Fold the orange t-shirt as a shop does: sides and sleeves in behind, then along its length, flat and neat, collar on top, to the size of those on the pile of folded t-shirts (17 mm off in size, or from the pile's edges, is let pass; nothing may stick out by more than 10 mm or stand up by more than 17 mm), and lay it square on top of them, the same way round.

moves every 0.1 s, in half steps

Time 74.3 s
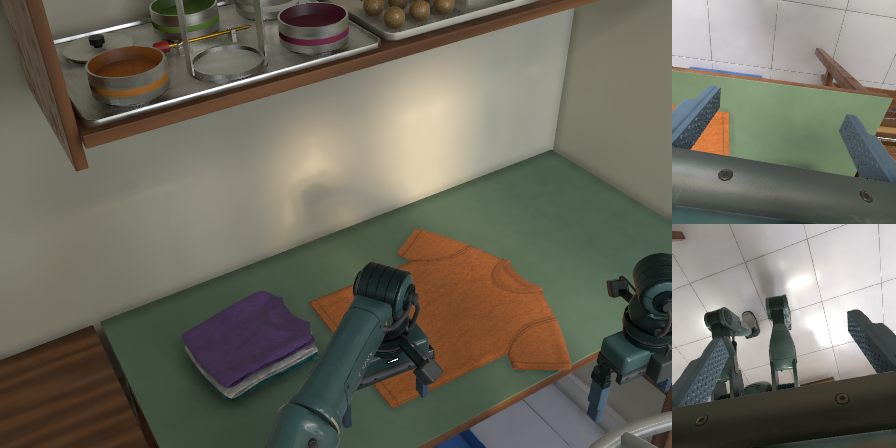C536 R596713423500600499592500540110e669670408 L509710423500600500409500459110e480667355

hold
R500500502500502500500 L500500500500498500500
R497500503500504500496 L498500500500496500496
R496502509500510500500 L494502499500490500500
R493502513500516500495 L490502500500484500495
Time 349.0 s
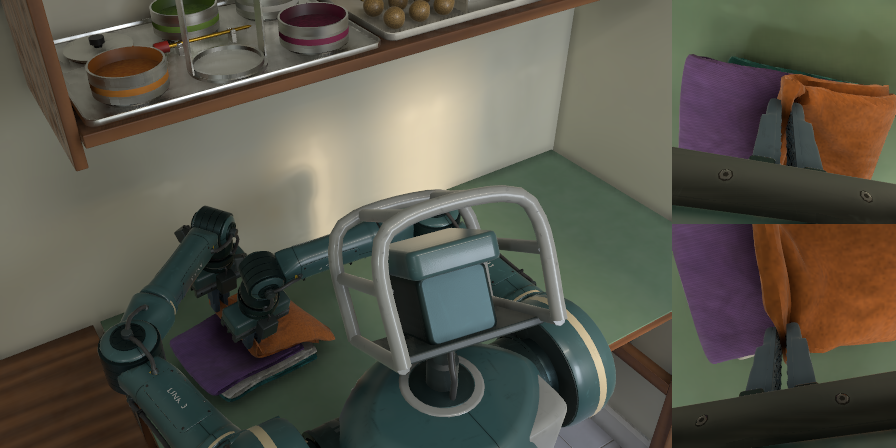C536 R454745492481595526580500560007e535689501 L435745516490599514580500560007e421693436

R507490506503500497500 L507490504503500497500
R509486504503500497500 L509484506503500497500
R509482506503500497500 L509480506503500497500
R507478506503500495500 L509478506503500495500
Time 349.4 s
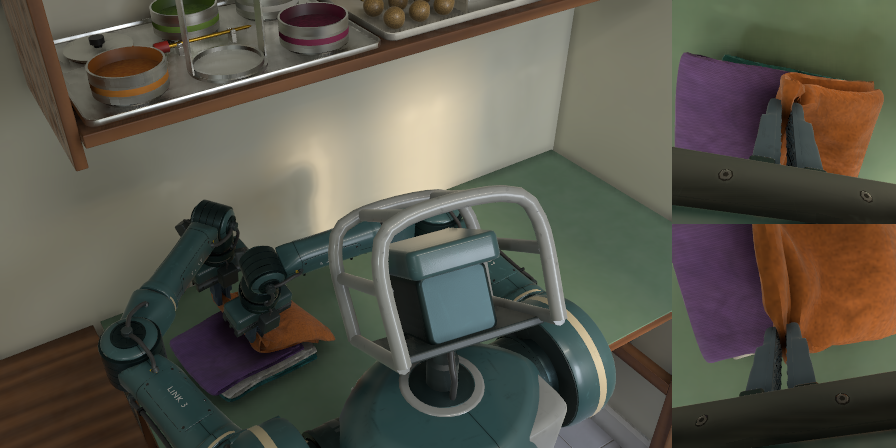C536 R455742493483594528580497560007e536687501 L437742517493598516580496560007e422692436

R505476505503500495500 L505478505503500495500
R501478502503500495500 L501478502503500495500
R502478500503500495500 L502476500503500495500
R500476500503500495500 L500476500503500495500
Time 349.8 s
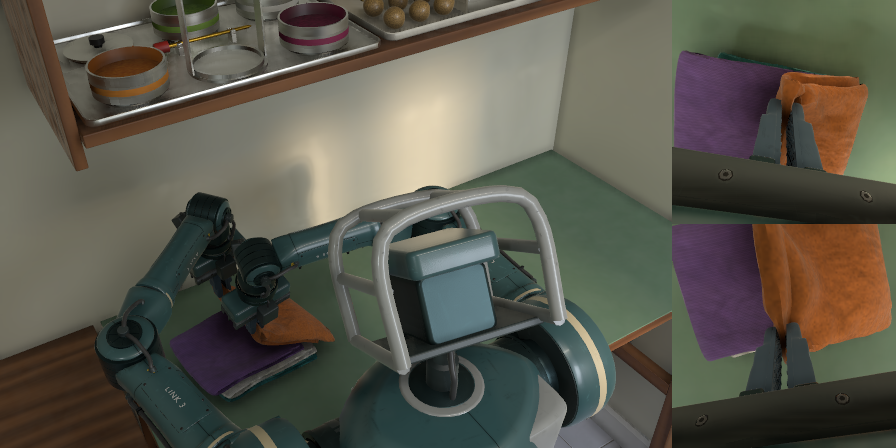C536 R456737493487594530580492560007e535684500 L437737518496598519580492560007e421691435

R498476500503500495500 L498476500503500495500
R498476500503498495500 L496478499503498495500
R497478497505498497500 L496478499503498497500
R497482497503500497500 L496482499503500497500
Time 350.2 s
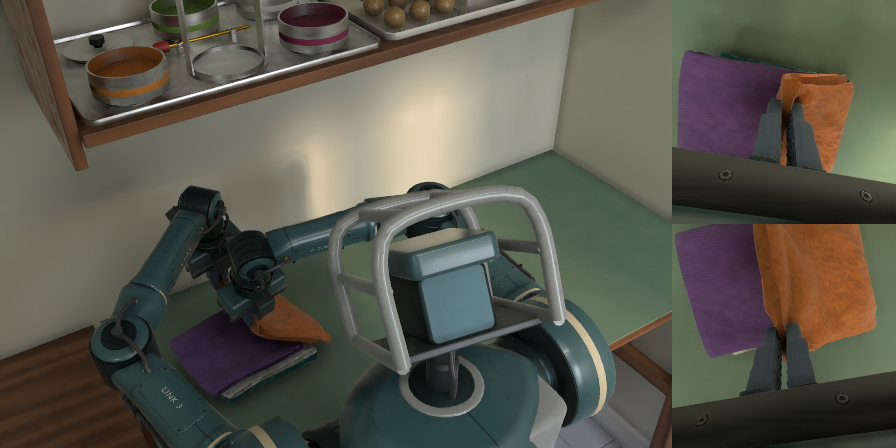C536 R455732493489594533579488560007e533681498 L437732517499598521579488560007e420689434

R497486497503500497500 L496484499
R496490499 L496490499502500499500
R498492500 L499494498
hold
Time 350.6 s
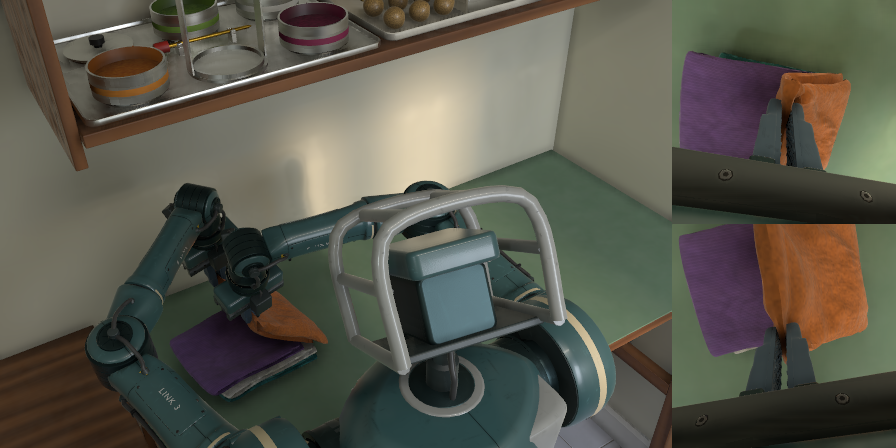C536 R455730493490594534579486560007e532679497 L436730517500598522579486560007e419689433

L500498500
hold
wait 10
R498500500 L498500500
R496498499 L496498499
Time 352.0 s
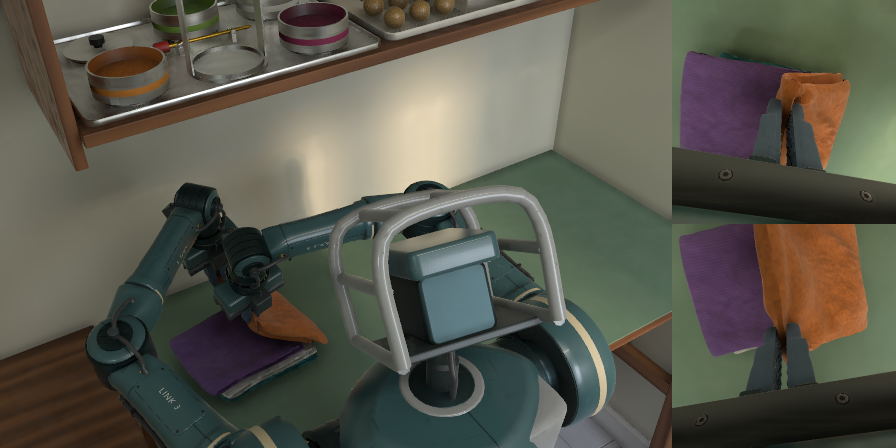C536 R455730493490594534579487560007e532679497 L436730517500598522579486560007e419688433

R495496497 L495496497500500498500
R495494495 L493494494
R492492492 L491492494
R490492491 L489492493
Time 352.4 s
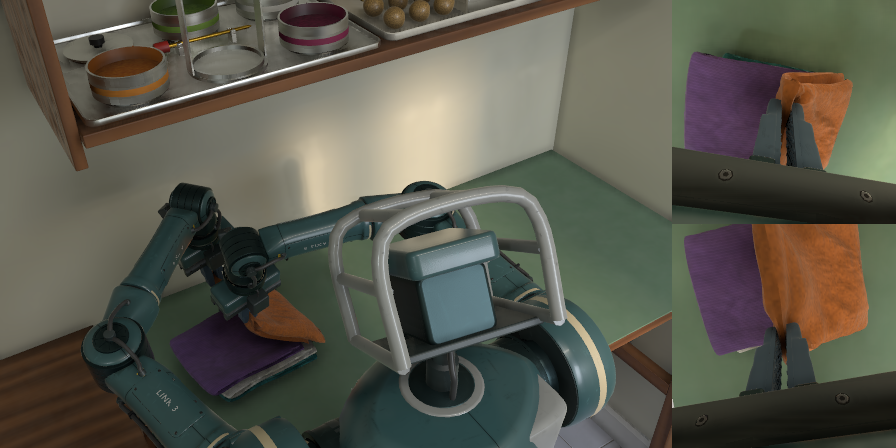C536 R453729492490594534579486560007e530679496 L435729516501597522579486560007e418688432

R488492491500500498500 L489492493
R488492491 L488492491
R488494491 L488494491
R488494491 L488494491
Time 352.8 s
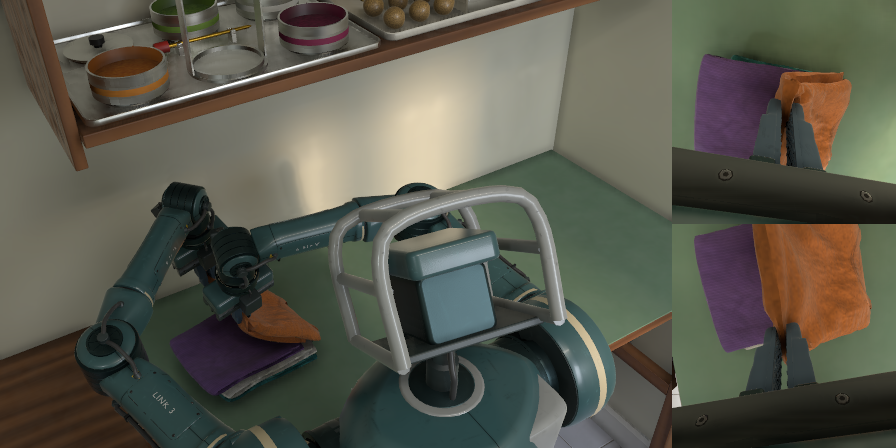C536 R451728490491594534579486560007e527678493 L432728514501597522579486560007e416688430

R488496491 L488496491
R487496493 L488496491
R489496493 L487496493
R491496494 L491498494
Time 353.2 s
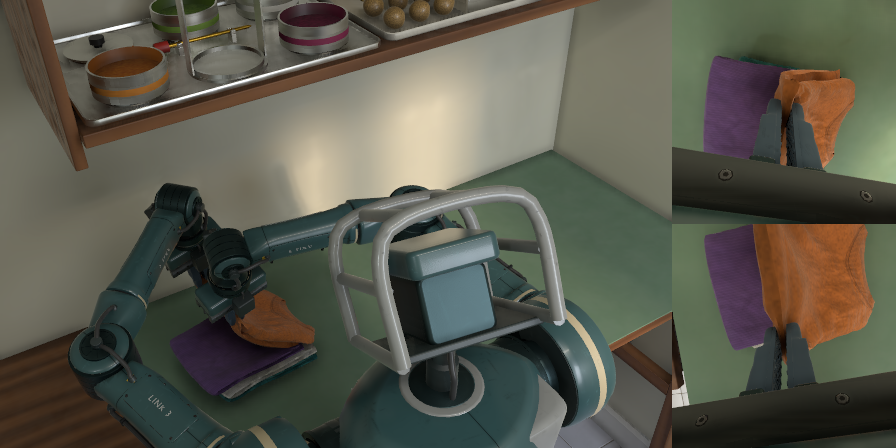C536 R448727488491594534579486560007e525678491 L430727512501597522579486559007e415687428

R495498495 L495498495
R497500497 L497500497
hold
R498500500
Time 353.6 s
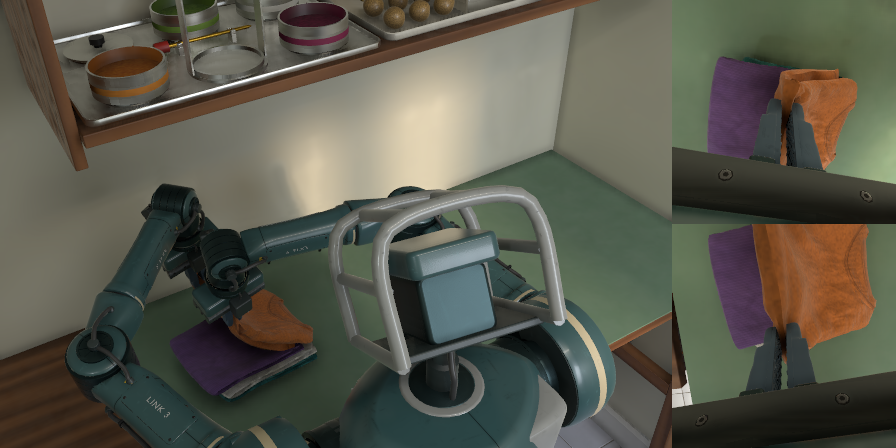C536 R448726488491594534579486560007e524678490 L429726512501597522579486559007e414687427

hold
hold
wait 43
R502498500 L502498500
R504496501 L501496502
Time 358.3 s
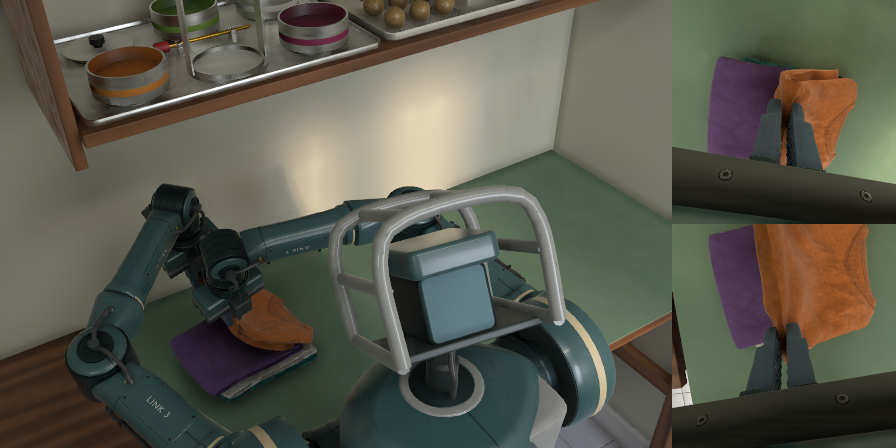C536 R448726488491594534579486560007e524678490 L429726512501597522579486560007e414687427

R505492503 L505492503500500498500
R507488506500500498500 L507488506
R510484509 L511484507500500498500
R512482509502500499500 L514480510
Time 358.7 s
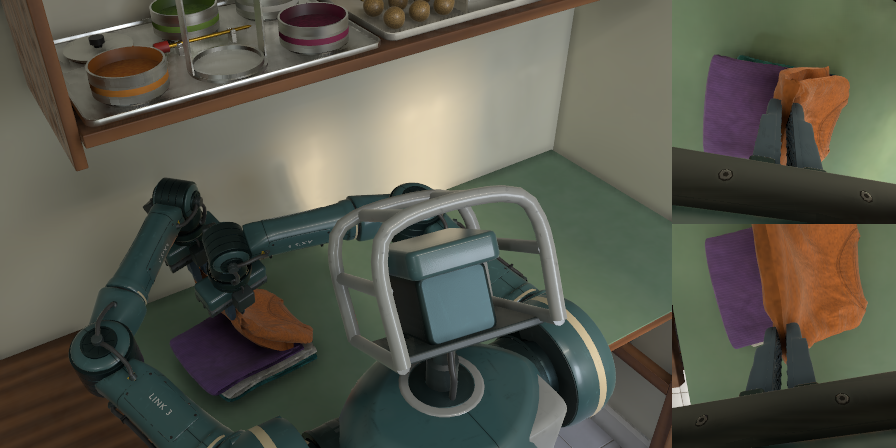C536 R449723489492594534579485560007e525676491 L431724513502597522579485559007e415686429

R517478513503500497500 L517478513502500499500
R519474513 L519474513503500497500
R521474515501500496500 L521474515503500497500
R525474516503500497500 L525474516503500497500
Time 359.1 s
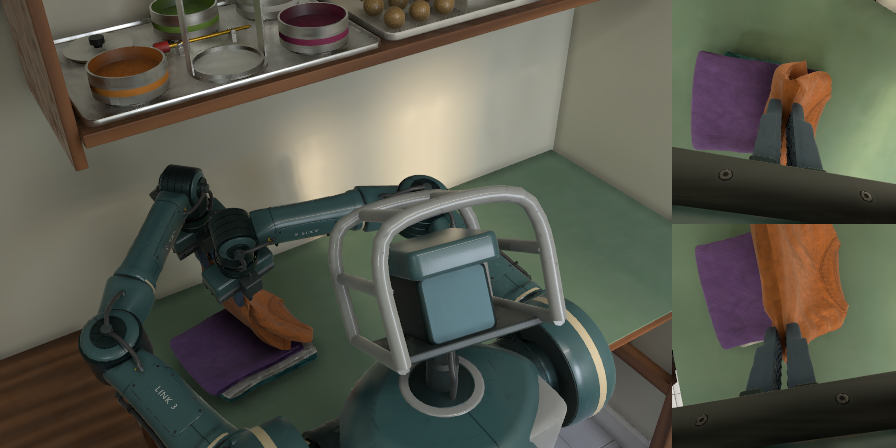C536 R453718492494593536578482559007e528673492 L435718516504597524579482559007e418684431

R526476519503500497500 L526474519
R527476517503500497500 L526476519503498497500
R526476519 L526478519
R528478519503500497500 L526478519503500497500
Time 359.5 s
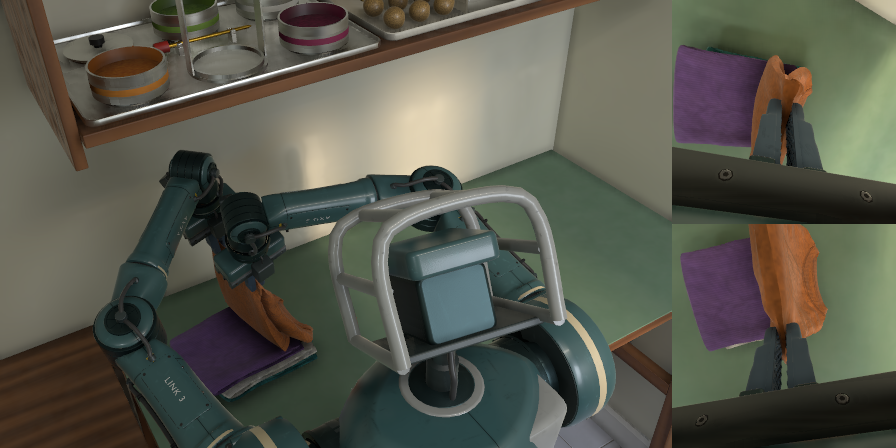C536 R459713496496593537578480559007e533671494 L440713520506596526578480559007e423682435

R530478520503500495500 L530476520503500497500
R530478520 L532478520503500497500
R530480522501502496500e528480505 L530480522503500497500
R532484522503500497500e529472501 L532482522503500497500
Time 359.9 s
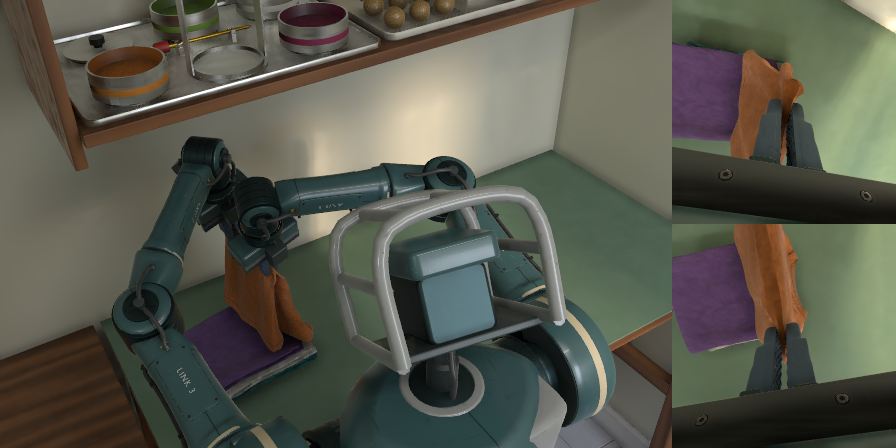C536 R465709501498592539578477558007e538668496 L447709525508596528577477559007e429679439

R532486522503500497500e530478503 L532486522503500497500
R532490520503500497500 L532490522503500497500
R532494522501500496500 L532494522503500497500
R532498522503500497500 L532498522503500497500
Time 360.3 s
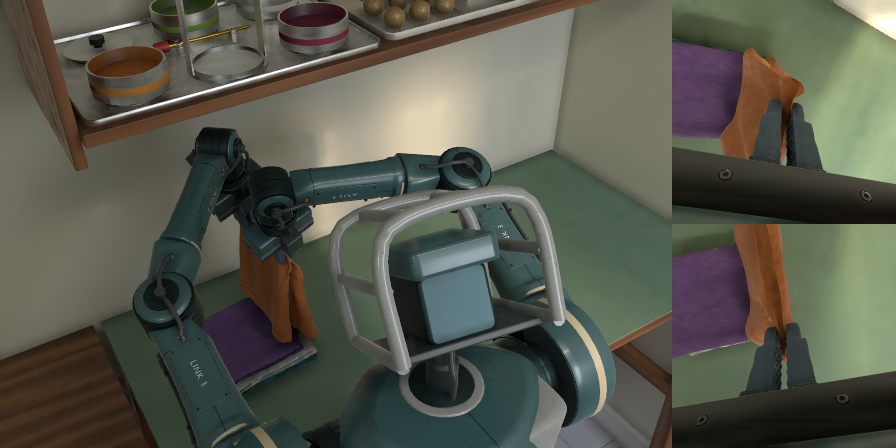C536 R472707506500591540577474558007e544665497 L453707530510595529577474558007e435678443

R532500522503500497500 L532500522503500497500
R534500523503500497500 L534500523503500497500
R534500523501500496500 L532500522503500497500
R530502520501500496500 L530500520
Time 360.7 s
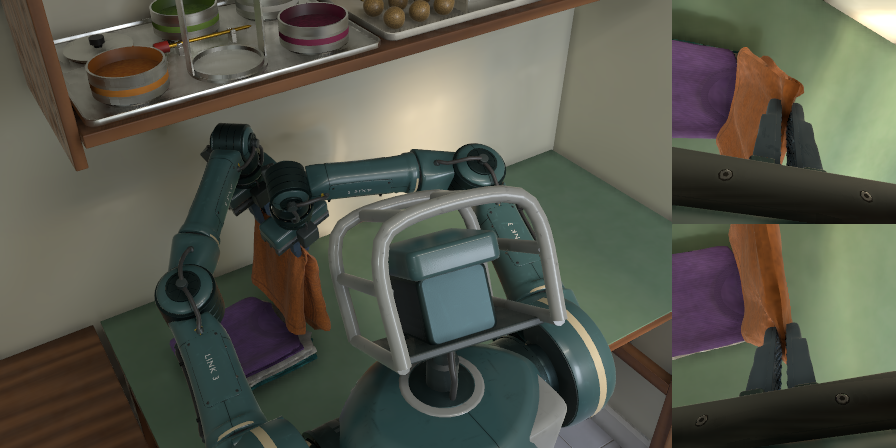C536 R479707510502591542576471558007e550665500 L460707535512594531576471558007e442678447

R525502516503502497500 L527500517501500496500
R521502515 L523502516
R517500513500500498500 L517502513502500499500
R514500510500500498500 L514500510
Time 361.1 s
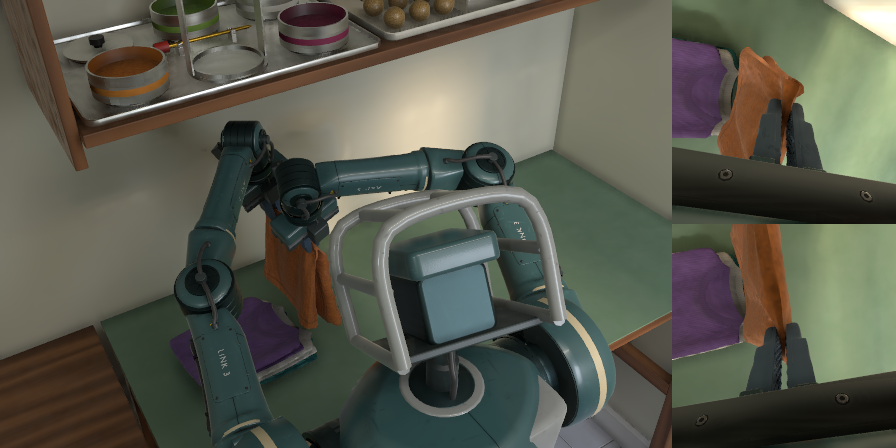C536 R483708514504590543576470557007e554665501 L464707538514594532576469557007e449678449

R509500504 L509500506
R505500503 L505500505500500498500
hold
hold
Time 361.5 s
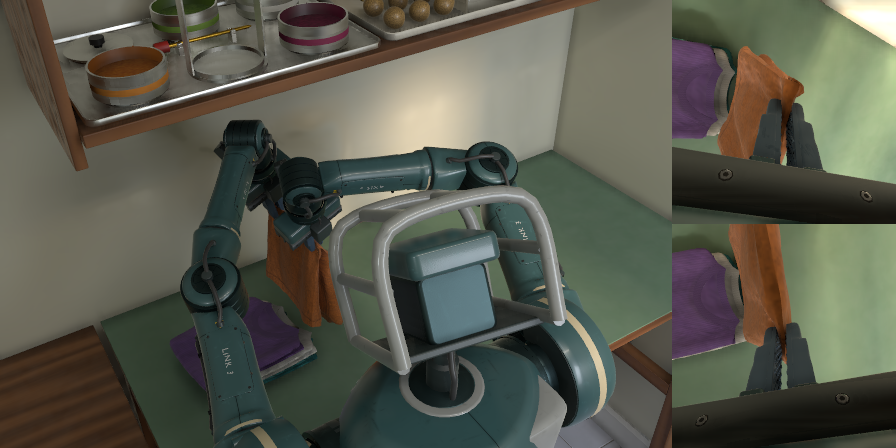C536 R484708514504590543576469557007e556665502 L465708539514594532576469557007e451678450

L500500500
hold
hold
hold
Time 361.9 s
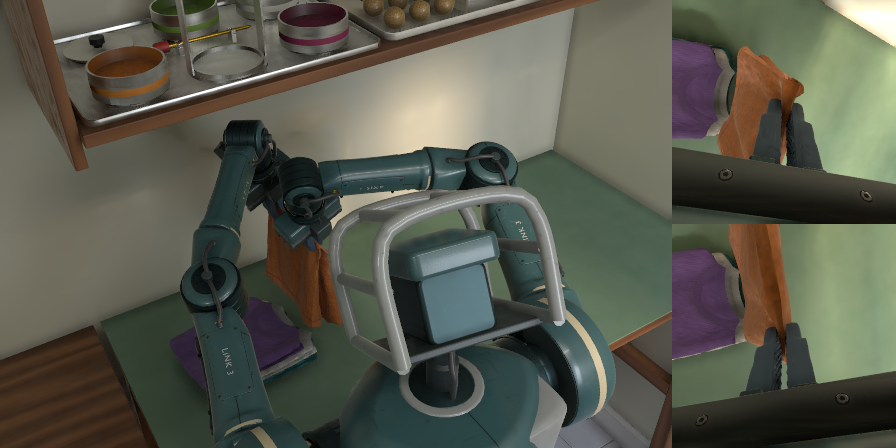C536 R484708514504590543576469557007e556665502 L465708539514594532576469557007e451678450

hold
L502500499
hold
hold
hold
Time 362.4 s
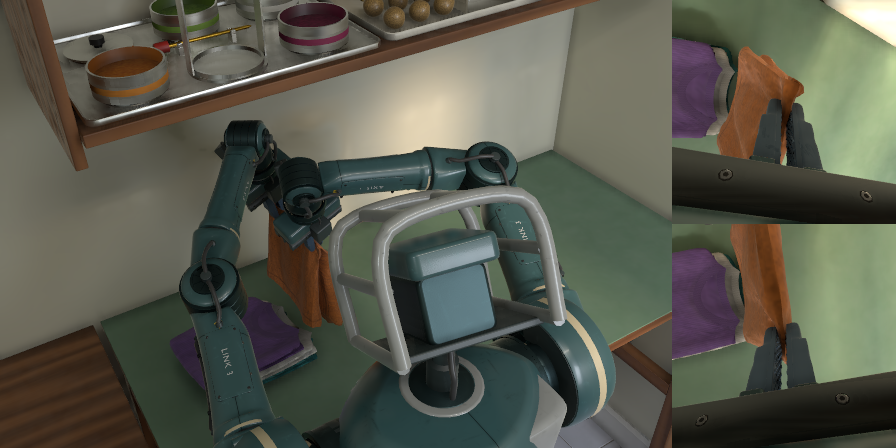C536 R484708514504590543576469557007e556665502 L466708539514594532576469557007e451678450

hold
hold
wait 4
R500502500
R500504500 L500502502
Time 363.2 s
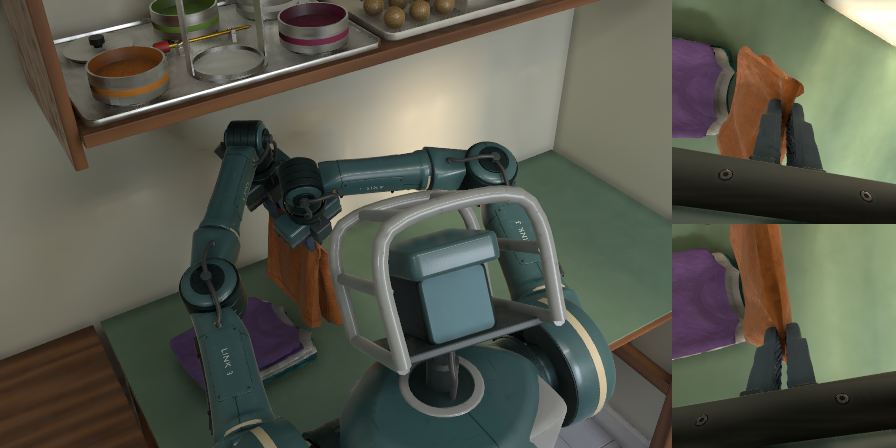C536 R484708514504590543576469557007e556665502 L466708539514594532576469557007e451678450

R500508500 L500508502
R500512502 L500512500
R500516502 L498516500
R500518502500498500500 L498518500
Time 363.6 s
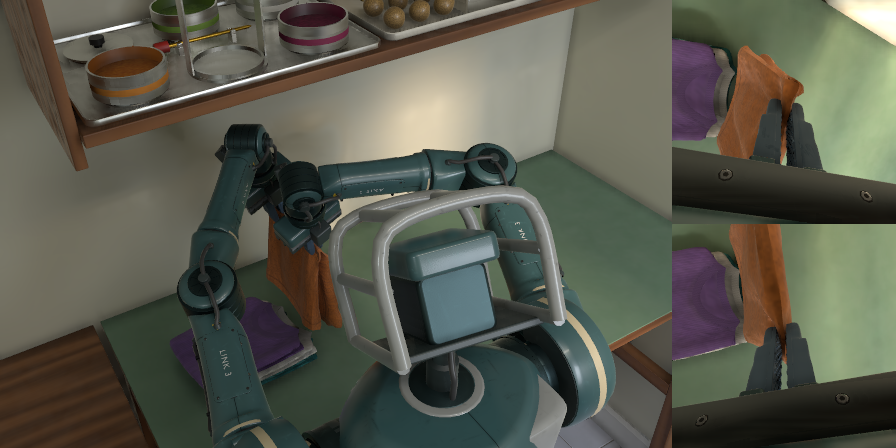C536 R484710515504590543576469557007e555666502 L465710539514594532576469557007e449679450

R500522502 L498522500
R500524500 L498524500500500502500
R493526496 L493528496
R487526493 L489526493
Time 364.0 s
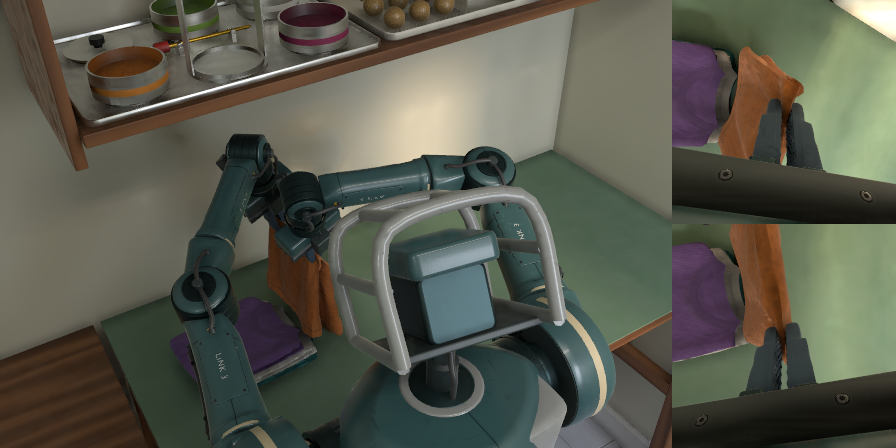C536 R483715514504590543576469557007e555669503 L465715539513594532576470557007e446682449

R483526487 L482524489
R481522485500500502500 L479522486
R479516485 L479516485498500500500
R477512484 L479512485
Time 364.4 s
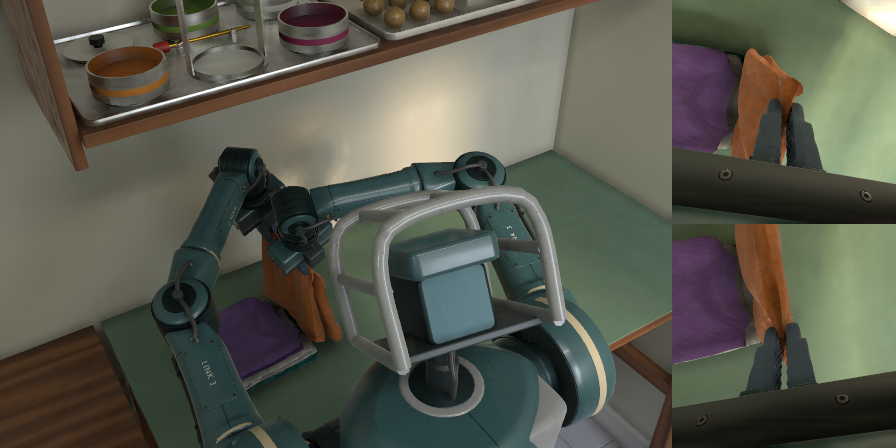C536 R479720512503590543576470557007e551670503 L461720536513594532576470558007e439684447

R475508484 L477508484
R474506481 L474506481500500502500
R474506481 L472506481
R476506482 L474506481
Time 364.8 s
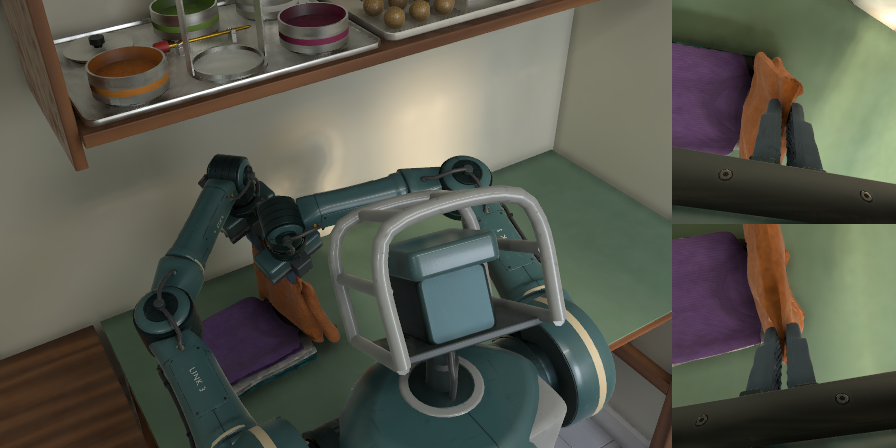C536 R474721508503590543576470557007e546671501 L456721532512594531576471558007e433686444

R475508484 L474508481
R476508482500500502500 L476508482
R476510482 L475510484
R475512484 L477510484498500501500
